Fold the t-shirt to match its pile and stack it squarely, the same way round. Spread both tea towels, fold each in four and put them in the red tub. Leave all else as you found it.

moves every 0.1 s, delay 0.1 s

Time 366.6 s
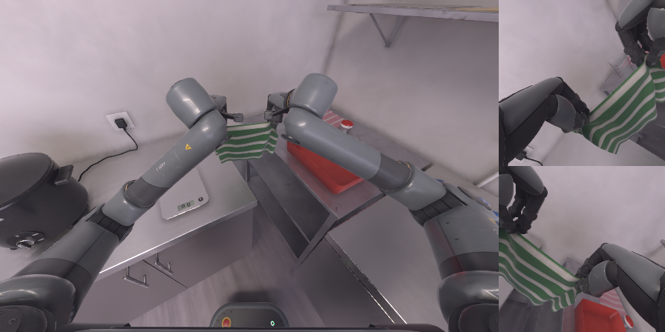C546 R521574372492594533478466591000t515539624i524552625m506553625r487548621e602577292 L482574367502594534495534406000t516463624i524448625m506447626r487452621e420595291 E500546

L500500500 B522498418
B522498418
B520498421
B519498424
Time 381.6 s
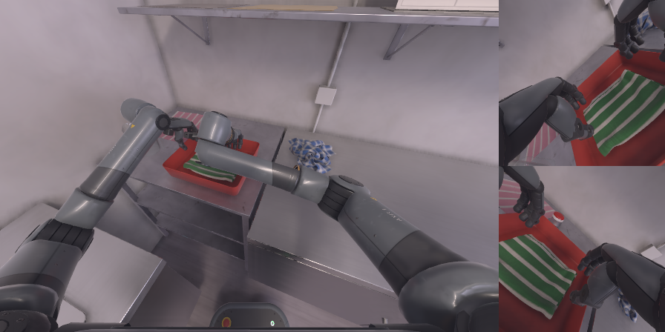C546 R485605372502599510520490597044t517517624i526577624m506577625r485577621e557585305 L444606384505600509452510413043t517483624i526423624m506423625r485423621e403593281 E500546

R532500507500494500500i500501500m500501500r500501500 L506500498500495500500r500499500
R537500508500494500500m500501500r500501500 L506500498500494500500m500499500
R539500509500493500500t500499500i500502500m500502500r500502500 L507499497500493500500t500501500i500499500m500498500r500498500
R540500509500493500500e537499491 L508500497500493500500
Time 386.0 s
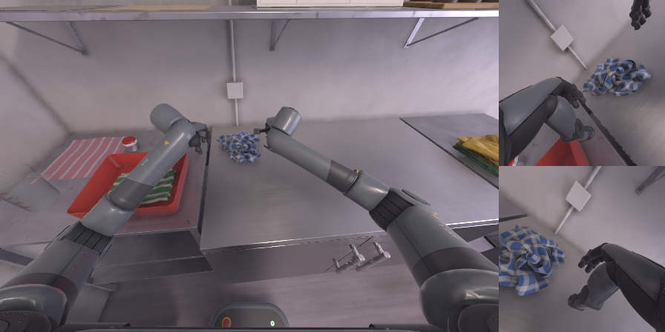C546 R524609398500597525496475597062t516508624i527586625m506586625r484587621e587587296 L458607381502600509483510402050t516487624i527420624m506420625r484420621e410598281 E500546

R485513523513505500500t500497500i500502500m500502500r500502500 L514505501500498500500
R486514519513505501500t500492500i501507500m500507500r499507500 L515505500500498500500
R487514515512504501500t500492500i501507500m500507500r499507500 L514504500501498500500m500501500
R490516510509503500500 L514504500501498500500
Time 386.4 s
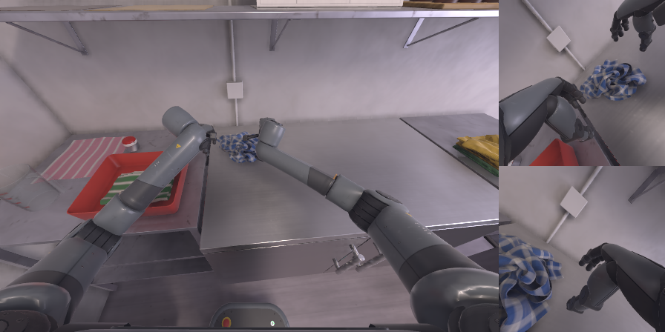C546 R518614408502591542503458591074t516501624i528592625m506592625r483592621e577591298 L464609382502600509486510401050t516487624i527420624m506420625r484420621e414600283 E500546

R492516507506503500500 L514503500500498500500
R494517505504503500500 L513503500
R495517504504502500500e491503500 L511503501500499500500
R497514502503502500500 L509503501
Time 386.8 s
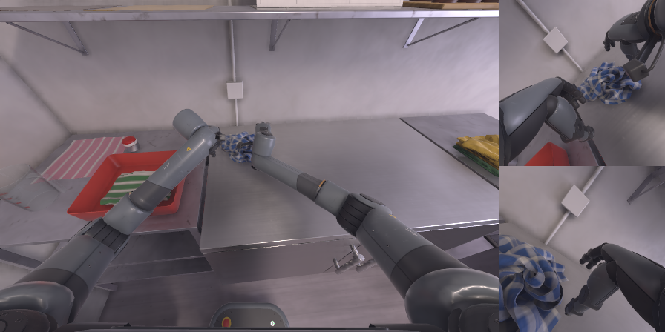C546 R514621412504587550507450586084t516496624i528597625m506597625r483597621e570594298 L470611382502600510488510401050t516487624i527420624m506421625r484420621e417601285 E500546

R498511501502502500500 L507503500500499500500
R499507500 L504501499
hold
L501499500
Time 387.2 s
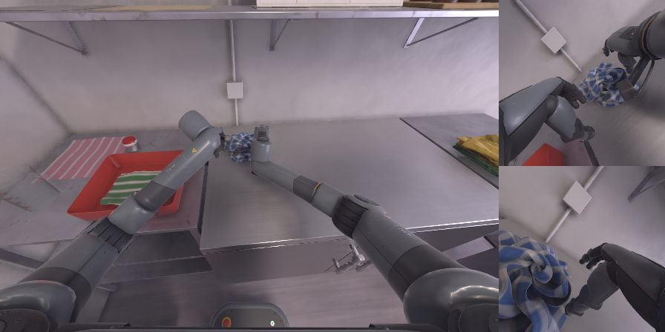C546 R514625412505585552509448585084t516496624i528597625m506597625r483597621e568595298 L472612382501600510490510401050t516487624i527420624m506421625r484420621e419601285 E500546

hold
L500500500
R499502500
R498504501
R497506501
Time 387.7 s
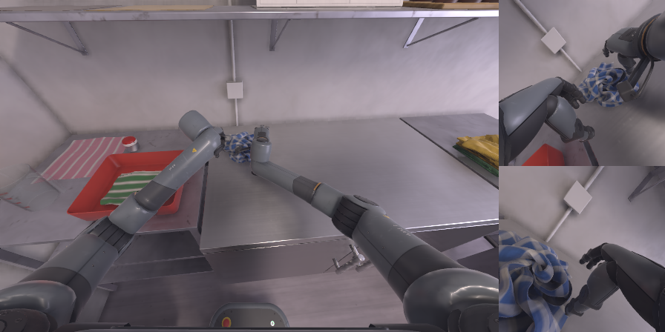C546 R513626412505585552509448585084t516496624i528597625m506597625r483597621e568595298 L473612382501600510490510401050t516487624i527420624m506421625r484420621e419601285 E500546

R498507501
R499507500
R500507500
R500506500
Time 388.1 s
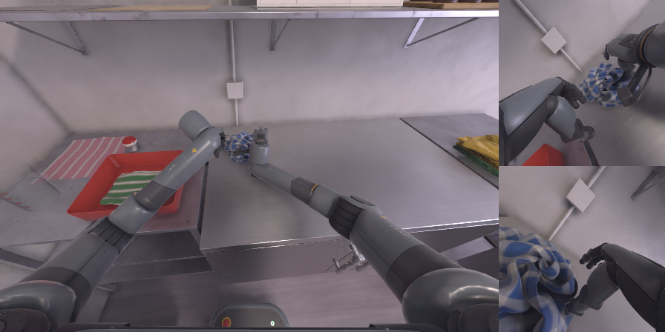C546 R513629413505585552509448585084t516496624i528597625m506597625r483597621e566595298 L473612382501600510490510401050t516487624i527420624m506421625r484420621e419601285 E500546

R500505499
Rt501500500
hold
hold
R505503499i500501500r500499500
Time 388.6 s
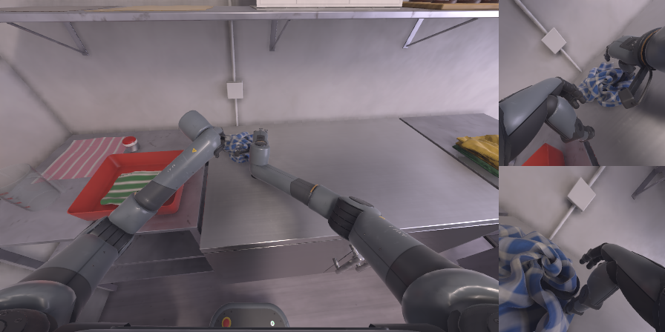C546 R512630413505585552509448585082t516498624i528597625m506597625r483597621e565596298 L473611382501599510490510401050t516487624i527420624m506421625r484420621e419601286 E500546

R510503497500499500500t501500500i500499500m500499500
R514503496t500502500r500495500
R517503495499499500500t499499500i500499500r500499500
R519504494t499500500m500499500r500496500
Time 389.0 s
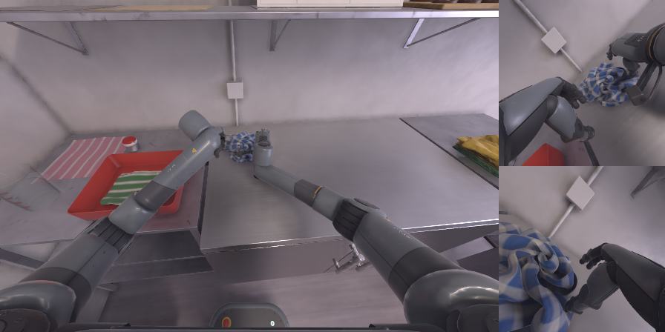C546 R516630411504586551508448585080t518500624i528596625m506596625r483595621e569597296 L473611382502599510490510401050t516487624i527420624m506421625r484420621e419601286 E500546

R521504493499499499500t499504500i500497500m500498500r500497500
R523504492498498499500t499497499i500499500m500500499r500499500e525499492
R525504491497497500500t499504500i500497500m500498500r500498500
R528504491496496500500t499497499i500499500m500498500r500500501
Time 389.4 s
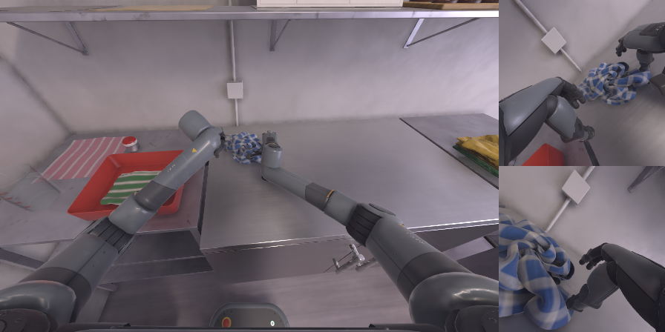C546 R524631408504587550506450587073t518505624i528594625m506595624r483592621e578597293 L473611382502599510490510401050t516487624i527420624m506421625r484420621e419601286 E500546

R529505490495496500500t499500500r500497500
R529504490495496500500t500511499i500493500m500495500r500497500
R528505490495496500500t499500499i500496499m500495500r500496500
R528505492495496500500m500495500
